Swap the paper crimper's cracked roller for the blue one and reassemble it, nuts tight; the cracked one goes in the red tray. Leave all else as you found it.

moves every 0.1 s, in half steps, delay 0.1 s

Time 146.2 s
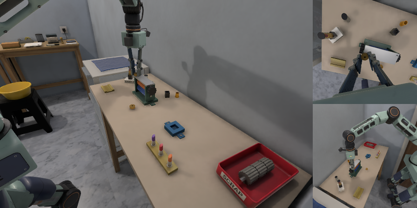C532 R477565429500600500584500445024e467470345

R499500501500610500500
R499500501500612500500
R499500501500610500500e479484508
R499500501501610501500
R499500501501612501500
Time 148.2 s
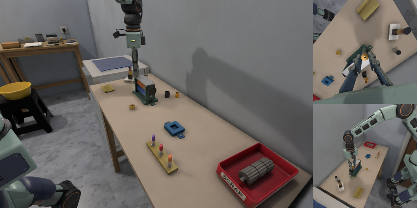C532 R477565429500600500504500600024e439457359

R497502500500610500500
R496502499500610500500
R494502500500608500500e482500511
R494502500500610500500
R496502499501610501500
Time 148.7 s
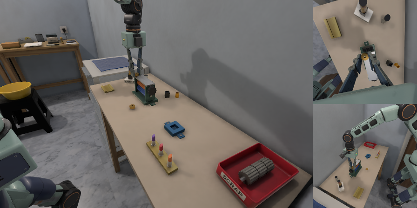C532 R477565429501600500589500547024e433457363

R496502499500610503500
R494502500499602501500
R494502500499564501500
R494502500499522501500
hold
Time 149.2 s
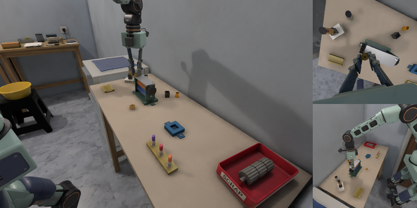C532 R478565429501600500592500460024e427458366

hold
R500500500500500500500
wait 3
R499500501500498500510
hold
R500500500500500500500
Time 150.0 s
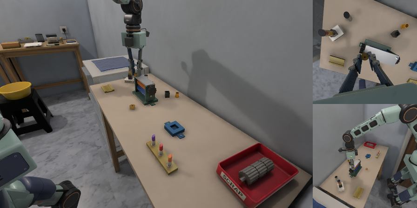C532 R478565429501600500591500458024e427458366

hold
hold
hold
R500500500
hold
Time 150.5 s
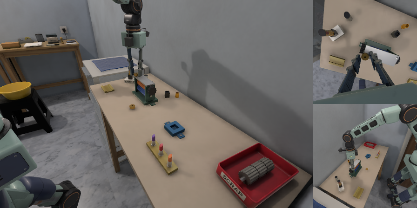C532 R477565429501600500591500458034e427458366

R500500500500496500500
R499500499499462501500
R497502500499418501500
R499502499500396500500
R499500499501390499500
R500498500500390500500
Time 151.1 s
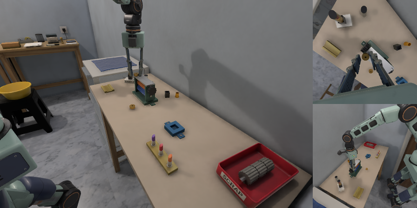C532 R477565429500600500600500508034e430458365

R500500500500388500500
R500502500500388500500
R500500500500390500500
R501498501500390500500
R500500500501390501500
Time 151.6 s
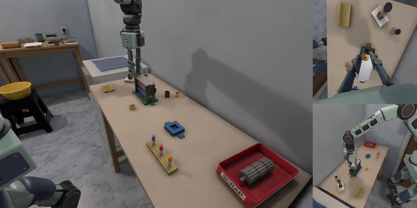C532 R477565429501600500543500590034e436457361

R500500500500390500500e532502483
R501500499500390500500
R500500500500390500500
R500500500500390500500
R500500500500390500500
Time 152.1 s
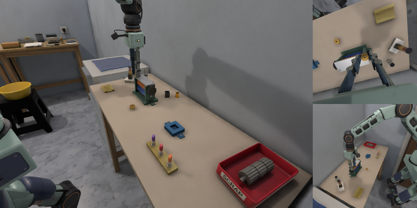C532 R477565429500600500443500582034e444457356

R501500501500392500500
R500500500500390500500
R500500500500390500500
R500500500500390500500
R500500500500388500500
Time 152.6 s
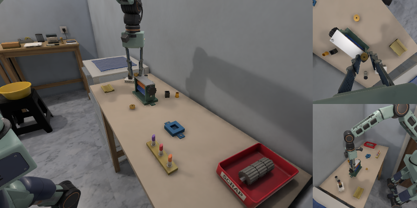C532 R477565429500600500402500482034e452460352

R500500500500390500500e532516485
R500500500500390500500
R503500500500388500500
R500502500500390500500
R500500500500390500500
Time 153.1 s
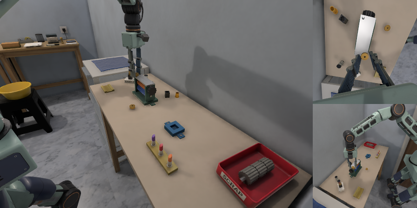C532 R477565429500600500467500406034e459464349

R500500500501390499500
R503500500501390499500
R501502499500390500500e529522488
R500500500500390500500
R500500500500392500500
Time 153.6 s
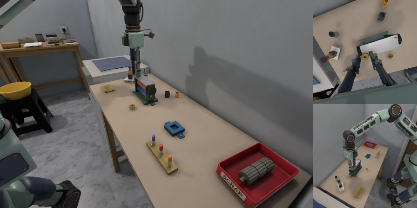C532 R477565429500600500557500418034e465468346

R500500500500428500500
R500502500500472500500
R500500500
hold
R500500500500502500475
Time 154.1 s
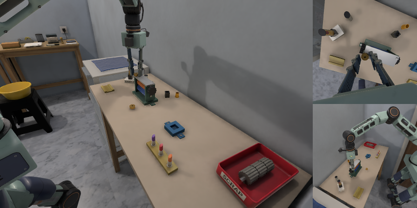C532 R477565429500600500591500459034e468471345

hold
hold
hold
hold
hold
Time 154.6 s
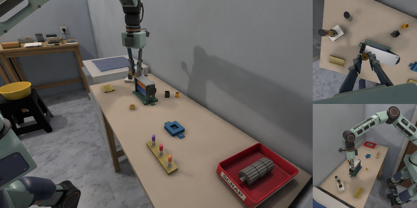C532 R477565429500600500591500458024e468470345

R500500500500502500500
R500500500500536500500
R500500500500582500500e486488506
R499500501500604500500
R499500501500610500500
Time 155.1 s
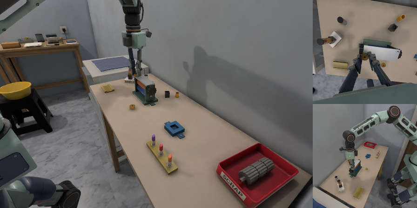C532 R477565429500600500574500433024e466469345

R499500501500610500500
R497500500500612500500
R497500500500610500500
R497500500501610501500
R497500500501610501500
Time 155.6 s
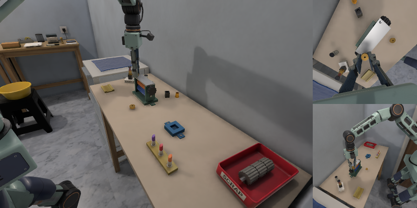C532 R477565429500600500479500402024e459464349

R497500500501610501500e481490510
R497500500500608500500
R497500500500608500500
R500500500500460500500
hold
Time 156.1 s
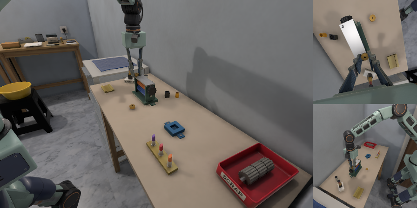C532 R477565429501600500406500465024e453461351

hold
hold
hold
R500500500500510500500
R500500500501524501500
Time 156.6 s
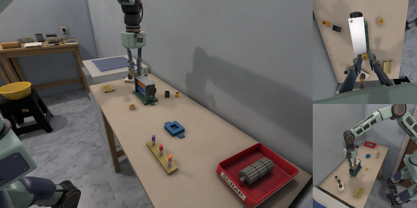C532 R477565429500600500424500435024e455461351

R500500500501530501500
R500500500500530500500
R500500500500520500500
hold
hold
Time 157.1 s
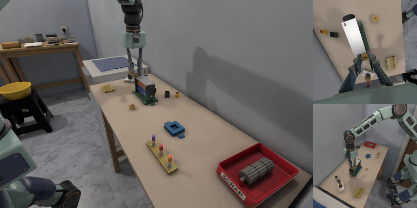C532 R477565429500600500413500451024e454461351

R500500500500504500521
hold
hold
hold
hold
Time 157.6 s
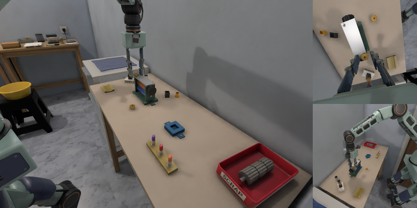C532 R477565429500600500412500453046e453461351

hold
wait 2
R499478499500496500503
R500458492500488500503
R499460462500470500500
R499478429500454500500
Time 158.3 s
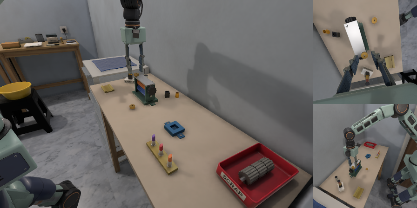C532 R477560427500600500415500447048e453459350

R498490409500446500500
R497498404499444501500
R497504404497444500500
R497514407497444500500
R497538422499444501500
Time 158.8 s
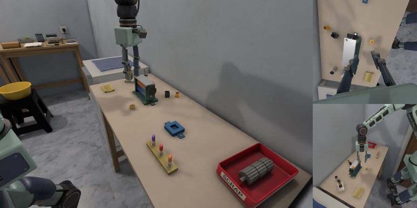C532 R476559400500600500457501410048e450446327

R500564443499444501500e529510470
R501582469499444501500
R499586489500444500500
R501570499500446500500
R500548500500448500500
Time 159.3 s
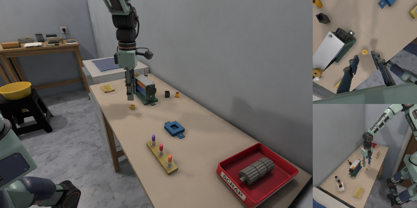C532 R476579392499600500509500400048e461453325

R500524500500468500500
hold
hold
R501500501501500499500
hold
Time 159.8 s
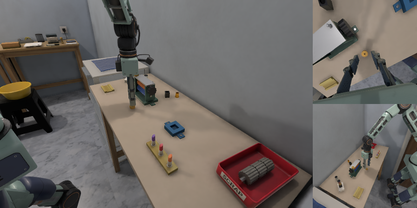C532 R476582392499600500523500403048e463455326

R500500500
R499502499
R497520500499502499500
R497536500
R496538502
R500530500
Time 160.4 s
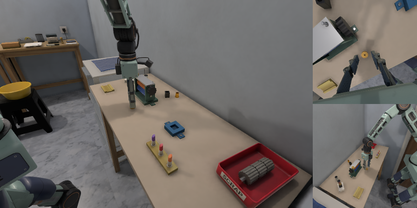C532 R475586392500600500523500403048e464456328

R500516500
hold
R500500500
hold
R500500500500500500461
hold
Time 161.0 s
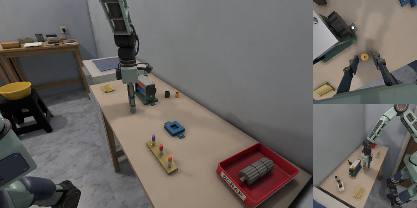C532 R475590392500600500523500403048e465458330

hold
hold
hold
hold
hold
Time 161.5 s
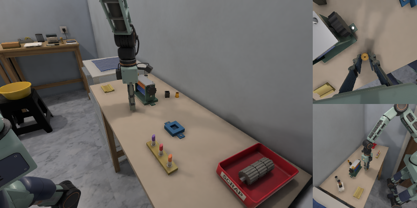C532 R475590392500600500523500403024e465458330

hold
R500496500
R500476500500492500500
R500450500500482500500
R499424499499474501500
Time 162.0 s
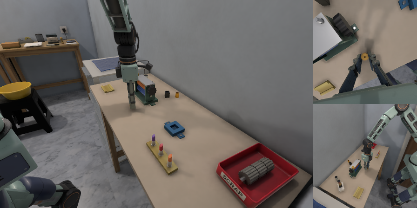C532 R475585392500600500529500404024e464456327

R501406501499468501500
R510398506499466501500
R525404517500468500500
R547428534500468500500
R571454550499466501500
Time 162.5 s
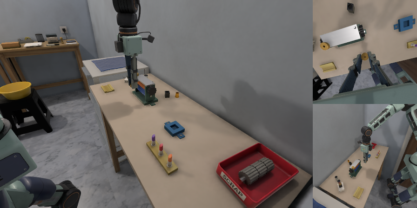C532 R479562395500600500554500416024e459450320

R583480560499466501500
R583498558500468500500e552564538
R559516542501468499500
R533530524501470499500
R512524511501480499500
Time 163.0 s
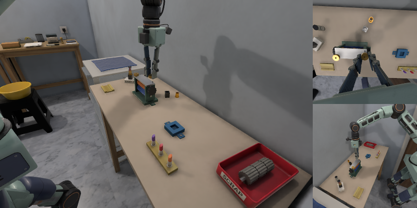C532 R497560408499600499577501436024e471463327

hold
hold
hold
hold
R500504497
R500506497
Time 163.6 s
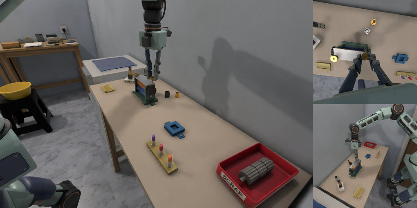C532 R498562408499600500581500441024e473466328

R499508499
R499510501
R499510501
R500510500
R500510500
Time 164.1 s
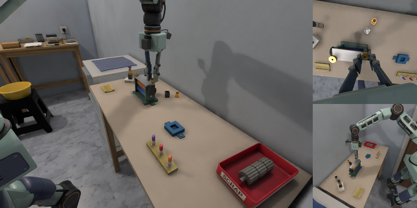C532 R498564408499600500581500441024e473467328

R500500500
hold
hold
hold
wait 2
R500500500500508500500
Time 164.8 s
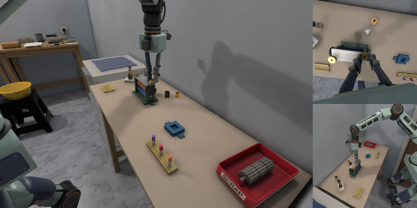C532 R498564408500600500581500441024e473467328

R500500500500544500500
R500500500500582500500
R499502499500598500500
R499502499500604500500
R499502499500604500500
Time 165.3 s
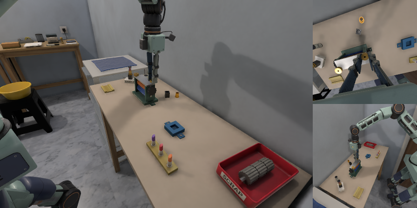C532 R498564408500600500541500409024e470463331

R499502499500604500500
R499502499500604500500
R497502500500604500500
R497502500500602500500e482490514
R497502500500604500500
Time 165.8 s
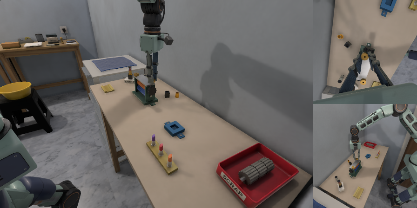C532 R498564408500600500447500415024e463459336

R497502500500604500500
R497502500500602500500
R497502500500604500500
R497502500500600500500
R497502500500574500500
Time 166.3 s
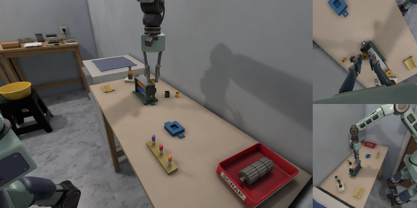C532 R498564408500600500400500507024e456456341

R497502500500548500500
R497502500500536500500
R496502499500532500500
R496502499500532500500
R496502499500538500500
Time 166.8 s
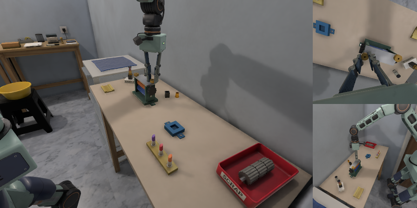C532 R499564408500600500411500546024e454455343

R496502499500562500500
R496502499500588500500
R496502499500600500500
R496502499500604500500
R496502499500604500500
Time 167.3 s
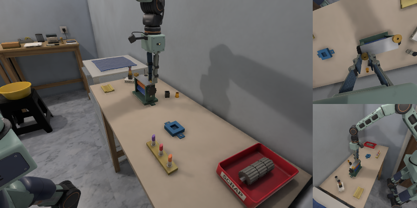C532 R499564408500600500459500591024e450454346

R496502499500602500500e485498514
R494502500500602500500
R494502500500604500500
R494502500500604500500
R494502500500602500500
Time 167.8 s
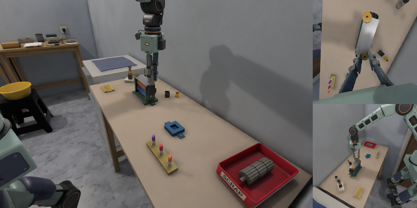C532 R499564408500600500562500579024e444454352

R494502500500602500500
R494502500500602500500
R494502500499602501500
R494502500499602501500
R494502500500604500500
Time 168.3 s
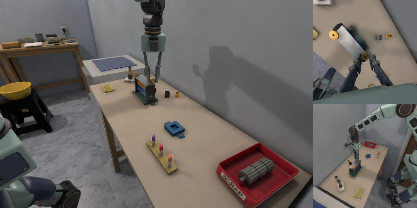C532 R499564408500600500600500493024e438455357

R494502500499596501500
R494502500499560501500
hold
hold
R494502500500500500500
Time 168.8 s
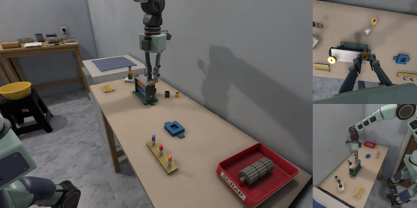C532 R499564408500600500580500441024e435456360

hold
hold
R500500500500500500500
hold
hold
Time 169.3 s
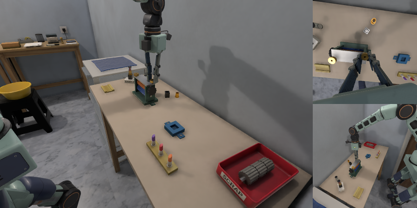C532 R499564408501600500580499439024e435456360

hold
R500500500500498500510
hold
R500500500500500500500
hold
R500500500500496500500
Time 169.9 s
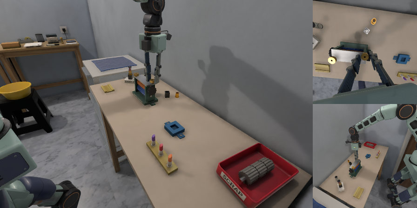C532 R499564408501600500580500440034e435456360

R497502500499460501500
R496502499500418500500
R497502500501394501500
R500500500500390500500
R500500500500390500500
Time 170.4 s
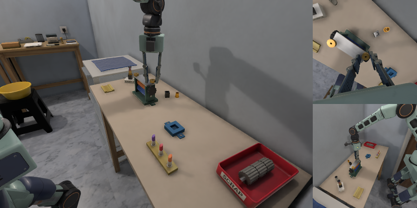C532 R498564408500600500600500497034e438455357

R500500500500388500500
R501500499500390500500
R500500500501388501500
R500500500501390501500
R500500500500390500500
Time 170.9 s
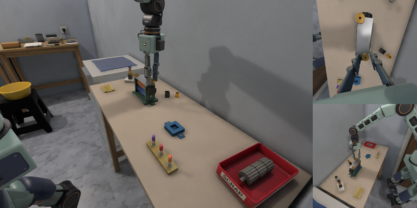C532 R498565408500600500552500586034e443454352

R500500500500390500500
R500500500500390500500e527500476
R500500500501388501500
R500500500501388501500
R500500500500390500500
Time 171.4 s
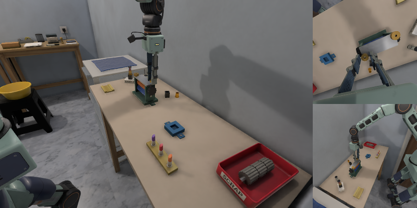C532 R498565408500600500443500582034e451454345

R500500500500390500500
R500500500500392500500
R501500501500392500500
R500500500500390500500
R501500499500388500500
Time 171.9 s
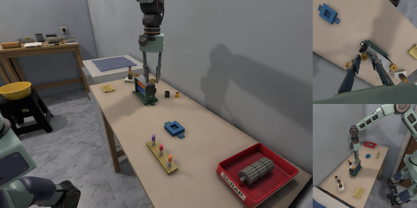C532 R498565408500600500400500491034e457456341

R501500499500390500500
R500500500500390500500e528514477
R500500500500390500500
R500500500500390500500
R500500500500390500500
